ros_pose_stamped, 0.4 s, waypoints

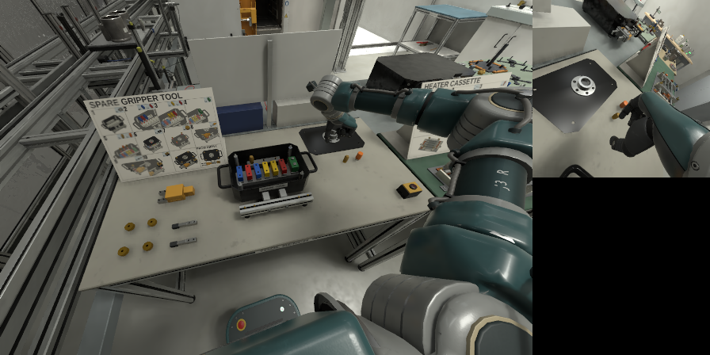R 557 -423 985, 1 0 -100, 10 -100 0, 23, tips 15 21 124, 15 73 125, 6 44 74, -10 40 66, -21 39 60. Base. Head -17 52. Camera 125 -27 1423, 59 -18 -79, -29 -96 0
pose: {position: {x: 0.5570, y: -0.4234, z: 0.9853}, orientation: {x: -0.999, y: -0.048, z: -0.004, w: 0.002}}
gripper: {position: 0.0227}
thumb: {thumb_x: 0.0147, thumb_y: 0.0206, thumb_z: 0.1243}
index: {index_x: 0.0154, index_y: 0.0728, index_z: 0.1252}
middle: {middle_x: 0.0058, middle_y: 0.0438, middle_z: 0.0739}
ring: {ring_x: -0.0097, ring_y: 0.0401, ring_z: 0.0658}
little: {little_x: -0.0214, little_y: 0.0387, little_z: 0.0597}
base: {forward: 0.0000, left: 0.0000, turn_left: 0.000}
head: {pan: -0.295, tilt: 0.908}

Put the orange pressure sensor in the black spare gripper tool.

pose: {position: {x: 0.5331, y: -0.5442, z: 0.9752}, orientation: {x: -0.999, y: -0.048, z: -0.002, w: 0.000}}
gripper: {position: 0.0228}
thumb: {thumb_x: 0.0153, thumb_y: 0.0212, thumb_z: 0.1238}
index: {index_x: 0.0154, index_y: 0.0728, index_z: 0.1249}
middle: {middle_x: 0.0057, middle_y: 0.0440, middle_z: 0.0741}
ring: {ring_x: -0.0098, ring_y: 0.0403, ring_z: 0.0651}
little: {little_x: -0.0212, little_y: 0.0387, little_z: 0.0598}
base: {forward: 0.0000, left: -0.0001, turn_left: 0.000}
